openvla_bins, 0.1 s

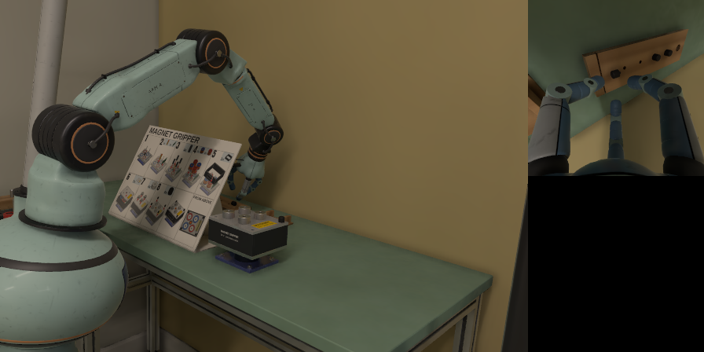R -76 48 1621, -35 73 58, 2 -62 79, 37, tips 0 -26 147, 23 13 147, -23 13 146. Base. Camera 472, 5 -98 -22

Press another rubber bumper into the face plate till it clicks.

129 129 127 145 111 120 65 128 128 128 128 128 128 128 128 128 128 128 128
